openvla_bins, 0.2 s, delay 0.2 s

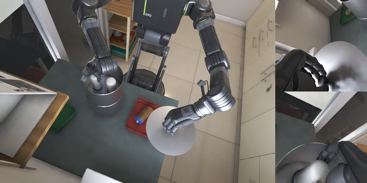R -222 -80 891, -9 47 88, -64 -70 31, 44, tips 15 17 124, 24 76 126, 6 76 125, -10 43 56, -22 42 51. L 144 144 698, -16 71 69, 98 5 18, 16, tips 13 -32 124, 21 -63 125, 4 -64 125, -12 -59 122, -28 -61 109. Base. Camera 1028, 9 -48 -87

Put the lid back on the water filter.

128 128 128 130 119 111 135 128 126 128 128 130 128 128 130 128 128 128 128 128 128 128 128 128 128 128 128 128 4 128 128 128 128 128 128 128 128 128 128 128 128 128 128 128 128 128 128
